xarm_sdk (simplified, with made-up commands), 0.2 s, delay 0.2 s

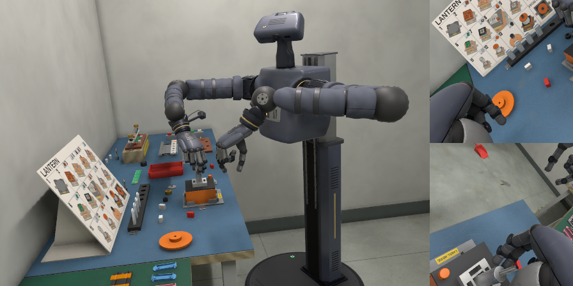R 462 31 120, 1 -1 -100, -13 99 -1, 28, tips 15 25 124, 24 68 125, 6 68 126, -10 40 66, -21 39 60. L 450 291 191, 0 0 -100, -91 42 -1, 15, tips 15 -26 125, 15 -68 125, 6 -43 74, -10 -40 66, -21 -39 60. Base. Camera 904 1241 555, -38 -89 -26, -91 41 -9
right.set_servo_cartesian([461.7, 30.8, 119.9, -179.6, 0.3, -172.7])
right.set_gripper_position(247)
right.move_thumb(15.1, 25.5, 124.2)
right.move_index(23.9, 68.2, 125.3)
right.move_middle(6.1, 68.4, 125.6)
right.move_ring(-10.0, 39.9, 65.9)
right.move_little(-21.4, 38.8, 59.8)
left.set_servo_cartesian([450.4, 290.5, 191.3, -179.6, -0.1, -114.8])
left.set_gripper_position(129)
left.move_thumb(15.2, -26.1, 124.5)
left.move_index(15.5, -68.0, 125.4)
left.move_middle(6.5, -43.3, 73.9)
left.move_ring(-9.9, -40.3, 65.9)
left.move_little(-20.9, -39.2, 59.7)
base.move(0.0, 0.0, 0.0)

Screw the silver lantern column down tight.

right.set_servo_cartesian([462.3, 32.4, 119.6, -179.3, 0.0, -128.4])
right.move_thumb(15.2, 25.3, 124.2)
right.move_index(23.9, 68.3, 125.3)
right.move_ring(-10.0, 39.9, 66.1)
right.move_little(-21.2, 38.9, 60.0)
left.set_servo_cartesian([450.3, 291.2, 191.2, -179.6, -0.1, -114.8])
left.set_gripper_position(127)
left.move_thumb(15.2, -26.1, 124.3)
left.move_index(15.3, -67.0, 125.4)
left.move_middle(6.4, -43.4, 73.8)
left.move_ring(-9.9, -40.7, 65.4)
left.move_little(-20.7, -39.2, 59.8)
